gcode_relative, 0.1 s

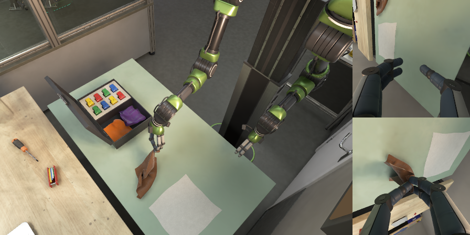R 625 -90 1008, 37 40 -84, -12 92 38, 0, tips 0 -6 146, 12 4 147, -12 5 148. L 303 205 980, 68 -6 -73, -73 -7 -68, 35, tips 0 27 146, 12 -25 147, -12 -26 147. Base. Camera 928 346 2084, -39 -39 -83, -74 67 3

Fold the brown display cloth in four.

T1 G91 G1 X-5.6 Y4.1 Z12.4 A-0.8 B-1.4 C1.5 S0.0
T2 G91 G1 X7.3 Y-8.2 Z1.9 A-2.5 B-0.4 C0.5 S34.8
